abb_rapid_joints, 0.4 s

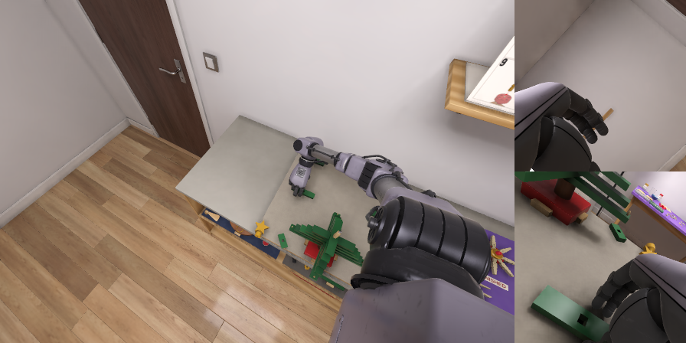R joints -8 50 67 89 -86 -118, 239 -545 38, -5 0 -100, -4 100 0, 36, tips 15 22 124, 23 73 125, 5 72 126, -11 40 66, -27 38 59. L joints -14 9 135 0 -40 0, 478 295 345, 69 8 -72, -73 12 -67, 42, tips 15 -18 124, 23 -76 125, 5 -75 125, -13 -76 122, -34 -76 109. Torso joints 645. Base. Head -60 58. Camera 194 -60 894, 27 -46 -84, -87 -50 0
T_ROB_R: MoveAbsJ [-7.8,50.3,66.6,88.6,-86.3,-118.1], vmax, fine, tool0;
T_ROB_R: g_MoveTo 35.8;
T_ROB_R: Set_thumb [15.0,21.5,124.2];
T_ROB_R: Set_index [22.8,72.5,125.2];
T_ROB_R: Set_middle [5.0,72.2,125.7];
T_ROB_R: Set_ring [-11.3,40.4,66.1];
T_ROB_R: Set_little [-27.1,37.9,59.0];
T_ROB_L: MoveAbsJ [-14.2,8.5,134.7,-0.2,-40.4,0.1], vmax, fine, tool0;
T_ROB_L: g_MoveTo 42.3;
T_ROB_L: Set_thumb [15.2,-18.1,124.2];
T_ROB_L: Set_index [23.1,-75.6,125.2];
T_ROB_L: Set_middle [5.0,-75.3,125.1];
T_ROB_L: Set_ring [-13.4,-76.3,121.8];
T_ROB_L: Set_little [-34.2,-76.5,109.4];
Set_torso [645.0];
Set_base [0.0,0.0,0.0];
Set_head [-60.2,57.6];

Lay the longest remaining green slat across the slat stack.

T_ROB_R: MoveAbsJ [-6.6,49.3,65.0,87.2,-86.6,-118.9], vmax, fine, tool0;
T_ROB_R: g_MoveTo 35.4;
T_ROB_R: Set_thumb [15.1,21.6,124.2];
T_ROB_R: Set_index [22.7,72.6,125.1];
T_ROB_R: Set_ring [-11.4,40.4,66.2];
T_ROB_R: Set_little [-27.5,38.3,58.4];
T_ROB_L: MoveAbsJ [-14.2,8.6,134.7,-0.1,-40.3,0.2], vmax, fine, tool0;
T_ROB_L: Set_thumb [15.3,-18.0,124.2];
T_ROB_L: Set_index [22.9,-75.2,125.2];
T_ROB_L: Set_middle [5.0,-74.8,125.3];
T_ROB_L: Set_ring [-13.7,-76.0,121.7];
T_ROB_L: Set_little [-34.4,-76.3,109.5];
Set_base [-0.3,0.0,0.0];
